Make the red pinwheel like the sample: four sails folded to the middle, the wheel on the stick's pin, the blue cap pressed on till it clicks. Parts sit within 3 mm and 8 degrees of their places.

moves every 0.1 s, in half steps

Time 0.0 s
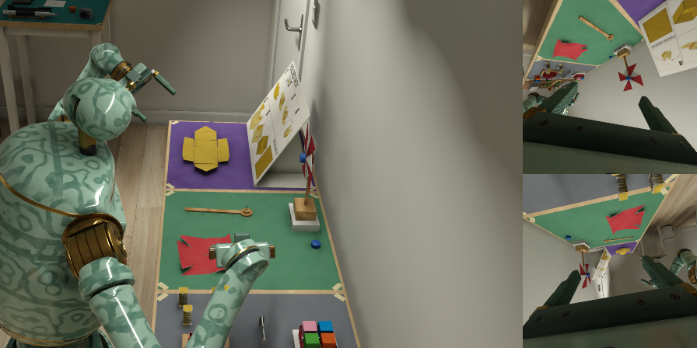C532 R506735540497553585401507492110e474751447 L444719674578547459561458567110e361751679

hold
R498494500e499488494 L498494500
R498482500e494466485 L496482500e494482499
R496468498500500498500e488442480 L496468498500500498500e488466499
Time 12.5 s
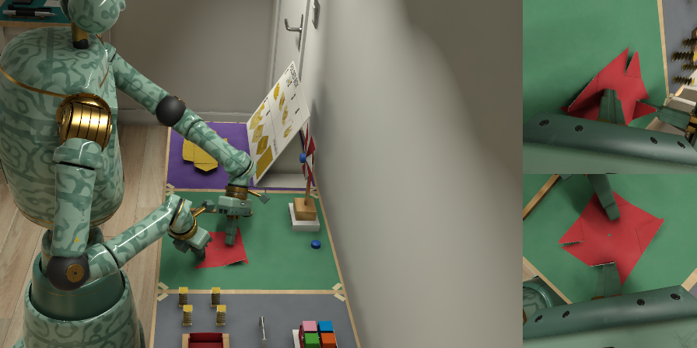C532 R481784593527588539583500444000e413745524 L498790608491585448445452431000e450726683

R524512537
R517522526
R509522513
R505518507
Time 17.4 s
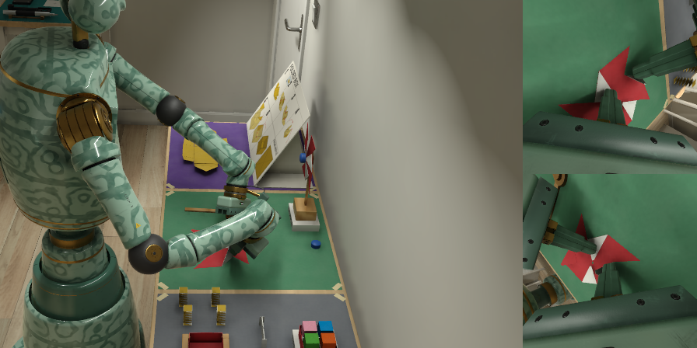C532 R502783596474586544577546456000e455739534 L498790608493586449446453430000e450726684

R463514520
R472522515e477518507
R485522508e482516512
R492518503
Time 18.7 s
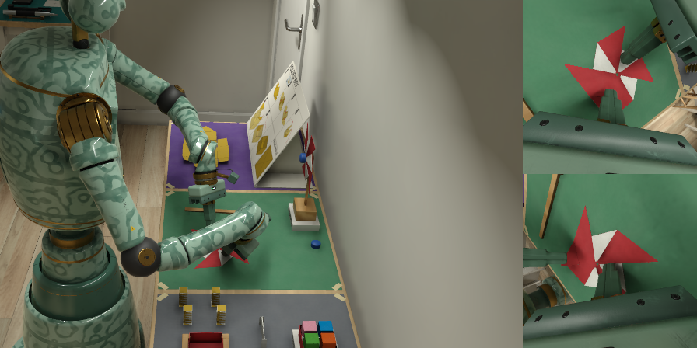C532 R497787599474586545577546456000e450743536 L485782615516591461442477422000e447727704

L412514542520492468500
L423524535517492472500
L457534519510494481500
L492538503
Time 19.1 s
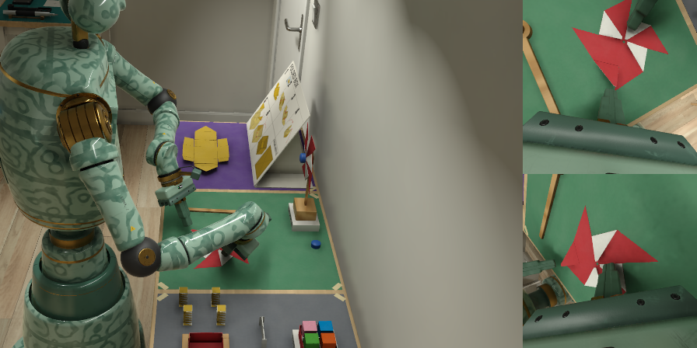C532 R497787599474586545577546456000e450743536 L468787622539588473444499417000e439734709

L515524490
L524508483
L528492481
L528484481
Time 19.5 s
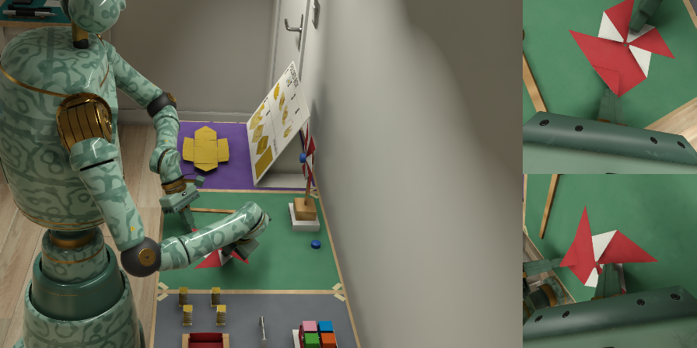C532 R497787599474586545577546456000e450743536 L473789619539588474444500417000e440734705

L533480480
L537482474
L542490473
L542500473
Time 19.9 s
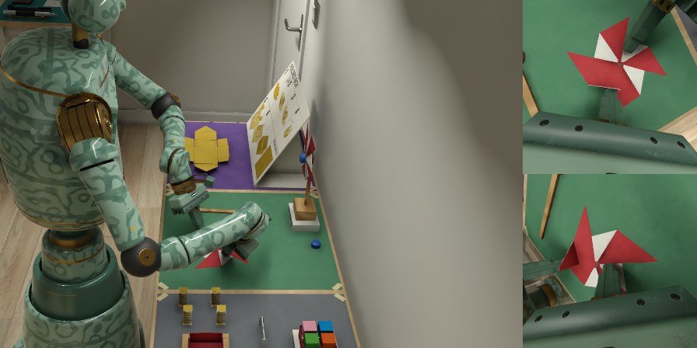C532 R497787599474586545577546456000e450743536 L479786615539588474444500417000e444731699

L535512478
L526520483
L513522491
L504518497
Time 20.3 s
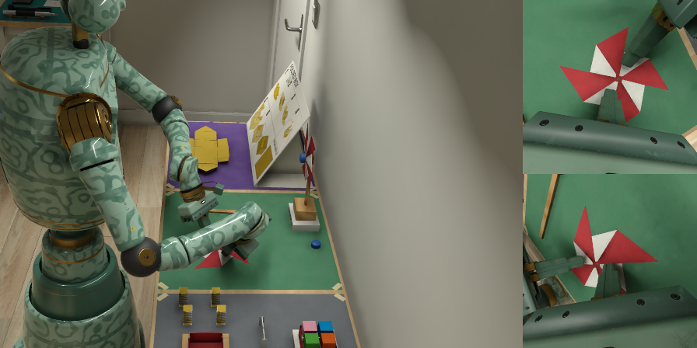C532 R497787599474586545577546456000e450743536 L486789611539588474444500417000e445731694

hold
hold
R498486500 L502494500
R502460500500502500540 L502478500502504502540
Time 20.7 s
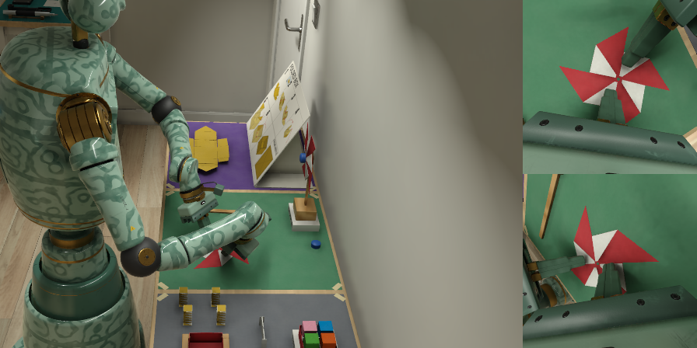C532 R497787599474586544577546456000e450743535 L486789611539588474444500417000e445731694

R518428504497506492540 L503468494510522503540e527466497
R533408508494510483540 L501470490517540506540
R555410511492512479522 L503476488521550509540
R573424513490512479500e550474518 L503478488523554509532
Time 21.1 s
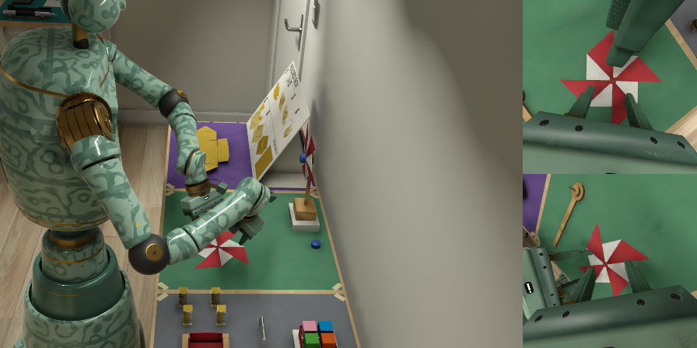C532 R503770600485589542578537449053e457736532 L487784609529592475426505433067e451724692

R592456519490512479500 L505478489523554509500
R608484525492512479500 L505478489523554509500
R612498523492512479500 L505478491521552509500
R616500524491514477500 L505476491521554509500
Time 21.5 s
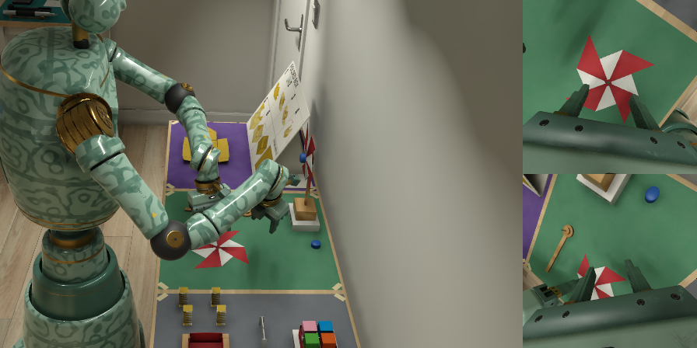C532 R525764604502593537578522441053e467733542 L488779607515597483406508467072e456715684

R614502524491514477500e539488575 L505478493523554509500
R616502524491514477500e539482575 L505478491523554509500
R614502522493512477500 L505478493523552509500
R606500521493512477500 L505478493521548509500
